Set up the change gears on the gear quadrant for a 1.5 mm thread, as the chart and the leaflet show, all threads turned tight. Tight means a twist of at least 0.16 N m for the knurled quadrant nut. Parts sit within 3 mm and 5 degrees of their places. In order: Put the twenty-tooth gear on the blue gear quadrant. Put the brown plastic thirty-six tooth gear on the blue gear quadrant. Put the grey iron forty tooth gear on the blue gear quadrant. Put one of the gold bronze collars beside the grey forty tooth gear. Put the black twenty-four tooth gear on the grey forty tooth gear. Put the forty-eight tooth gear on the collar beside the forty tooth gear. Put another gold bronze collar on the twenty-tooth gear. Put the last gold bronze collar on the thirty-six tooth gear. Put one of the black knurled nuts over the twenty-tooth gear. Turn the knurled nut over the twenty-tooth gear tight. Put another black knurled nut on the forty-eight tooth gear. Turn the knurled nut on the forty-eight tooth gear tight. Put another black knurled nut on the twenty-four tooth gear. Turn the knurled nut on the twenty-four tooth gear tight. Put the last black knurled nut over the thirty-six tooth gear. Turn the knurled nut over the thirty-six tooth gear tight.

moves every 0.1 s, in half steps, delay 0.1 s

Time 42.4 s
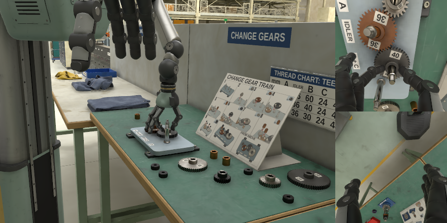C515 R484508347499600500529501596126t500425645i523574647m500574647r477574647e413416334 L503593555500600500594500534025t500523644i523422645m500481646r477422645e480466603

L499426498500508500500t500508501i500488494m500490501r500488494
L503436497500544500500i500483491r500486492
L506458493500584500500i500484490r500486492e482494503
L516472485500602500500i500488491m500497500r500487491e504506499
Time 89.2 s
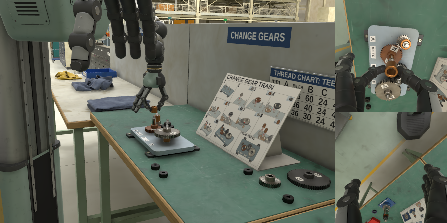C515 R484508347499600500529501596126t500425645i523574647m500574647r477574647e414416334 L489579569500600501591500541019t500519644i523420644m500483645r477414642e442463606

L497498499
hold
L497500499
L497508499
L498518501
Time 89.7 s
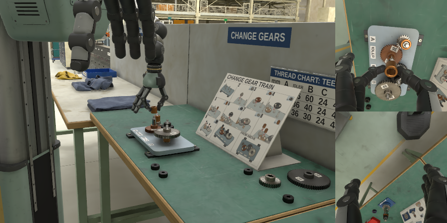C515 R483508347499600500529501596126t500425645i523574647m500574647r477574647e414416334 L489580569500600500591500541019t500519644i523420644m500483645r477414642e443463606

L498522501
L497520499e522498502
L497516499e527492502
L498510501e522492502
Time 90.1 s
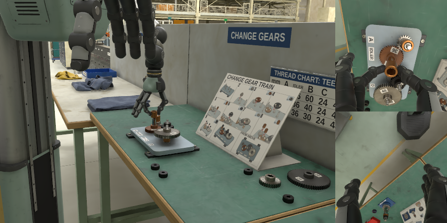C515 R483508347499600500529501596126t500425645i523574647m500574647r477574647e414416334 L489585569500600500591500541019t500519644i523420644m500483645r477414642e448463606

L498506501e516494502
L497506499e515494500
L496506500e516494502
L496506501e514492498
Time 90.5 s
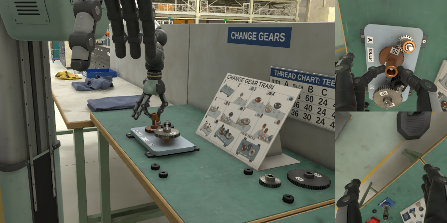C515 R483508347499600500529501596126t500425645i523574647m500574647r477574647e414416334 L489587569500600500591500541019t500519644i523420644m500483645r477414642e452461607

hold
hold
hold
hold
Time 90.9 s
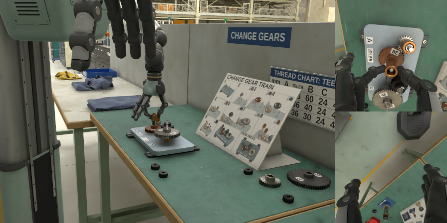C515 R483508347499600500529501596126t500425645i523574647m500574647r477574647e413416334 L489587569500600500591500541019t500519644i523420644m500483645r477414642e453461607

L497512499e524500501
L498526501e548496500
L498524501e539500500
L497514499e521500498
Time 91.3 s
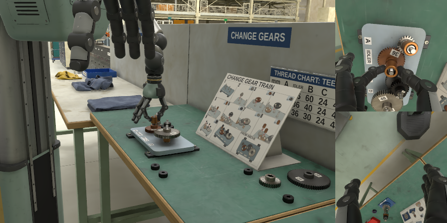C515 R484508347499600500529501596126t500425645i523574647m500574647r477574647e414416334 L490591569500600500591500541019t500519644i523420644m500483645r477414642e459461607

L496508500e519498499
L496504500e519496499
hold
hold
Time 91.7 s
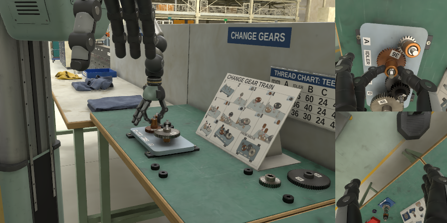C515 R483508347499600500529501596126t500425645i523574647m500574647r477574647e413416334 L490592569500600500591500541019t500519644i523420644m500483645r477414642e462460607

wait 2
Lt500484494m500525489
Lt500501500m500501500e508498499
L496498500m500500501
L497494499m500499500e508494499
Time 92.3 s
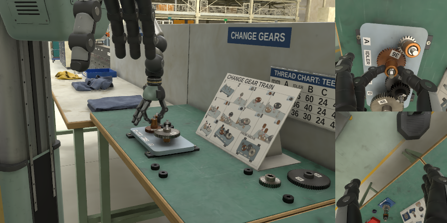C515 R483508347499600500529501596126t500425645i523574647m500574647r477574647e414416334 L489592569500600500591500541022t500522644i523420644m500482646r477414642e463460606

L498480501t500499500
L497464499500498500500t500500499m500499499
L497452497500488500500t500504499i500499499m500495499r500499499
L499450487500474500500t500509500i500488493m500490500r500491494
